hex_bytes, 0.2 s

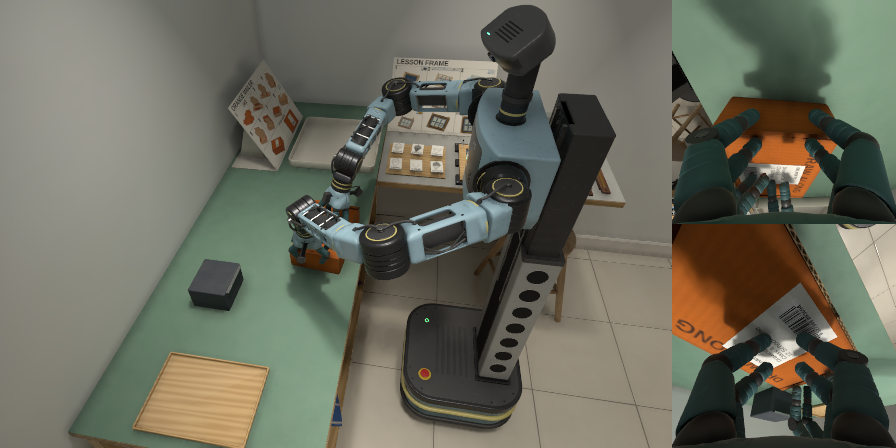R -51 937 992, -29 94 -19, 58 2 -81, 25, tips 18 -20 131, 19 20 131, -19 20 131, -19 -20 131. L -100 947 884, 3 97 25, -98 -2 19, 50, tips 19 33 131, 19 -33 131, -19 -33 131, -19 32 131. Base. Camera 1027, -2 68 73, 100 3 0

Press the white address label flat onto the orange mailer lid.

8268217FB800800800C958008008008008008008008008008008008008008008008008008008D880080080080080080080080080080080D800800800800
